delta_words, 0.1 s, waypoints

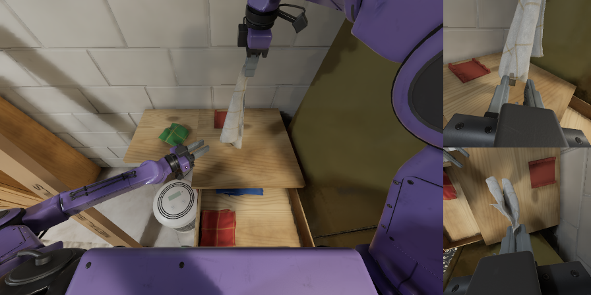R 84 227 449, -1 98 20, 0 -20 98, 6. L -73 484 354, 77 12 62, 63 0 -78, 27. Base. Head 0 54. Camera 1530, 0 81 58, 100 0 0

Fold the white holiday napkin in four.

R down 1 near 1 tipaway 0 close 2 L right 25 near 2 tipaway 4 ccw 12 tipright 3 B500500500 E500499
